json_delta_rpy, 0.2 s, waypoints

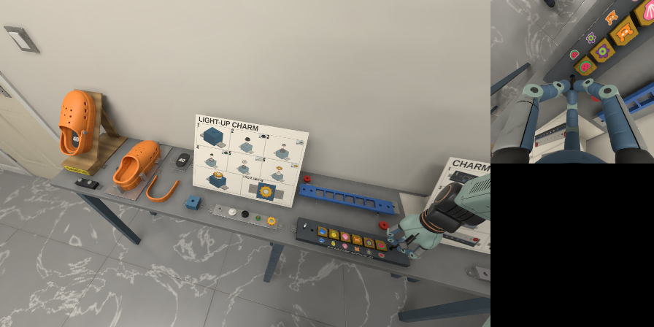R 398 -181 71, 0 0 -100, 96 27 0, 5, tips 0 -12 145, 9 5 145, -7 4 145. Base. Camera 47 230 730, 63 17 -76, 26 -97 0

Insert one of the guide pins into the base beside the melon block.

{"arm": {"position": {"x": 0.0, "y": -0.9, "z": -3.0}, "rotation": {"roll": 0.2, "pitch": 1.1, "yaw": 0.0}, "grip": 0.00, "thumb": {"thumb_x": 0.0, "thumb_y": 7.9, "thumb_z": -3.8}, "index": {"index_x": -9.1, "index_y": -5.8, "index_z": -5.2}, "middle": {"middle_x": 8.7, "middle_y": -5.0, "middle_z": -5.1}}, "base": {"forward": 0.0, "left": -0.2, "turn_left": 0.0}}
